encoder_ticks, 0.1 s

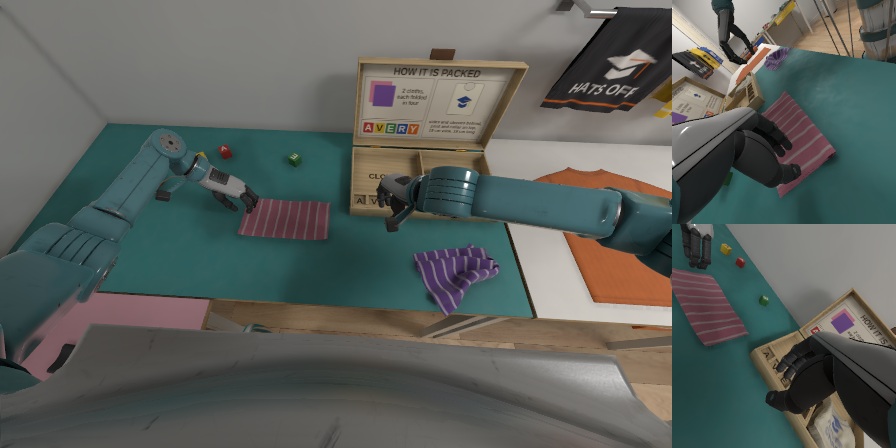R joints 65 41 -89 117 29 -66 66, 440 -100 923, 0 1 -100, 94 35 0, 31, tips 15 24 125, 22 70 125, 4 70 125. L joints 40 32 -28 58 79 -83 -91, 483 286 836, 0 -2 -100, -1 100 -2, 23, tips 15 -28 124, 21 -67 125, 4 -66 125. Torso joints 379. Base. Head 3 60. Camera 112 4 1418, 50 3 -87, 6 -100 0
2790,2512,1037,3382,2373,1297,2802,31,15,24,125,22,70,125,4,70,125,2504,2410,1735,2703,2946,1101,1016,23,15,-28,124,21,-67,125,4,-66,125,379,0,0,2048,2084,2731

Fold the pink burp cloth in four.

2790,2512,1037,3382,2373,1297,2802,31,15,24,125,21,70,125,4,70,125,2508,2393,1732,2674,2945,1109,994,24,15,-27,124,21,-67,126,4,-66,126,379,0,0,2048,2084,2731
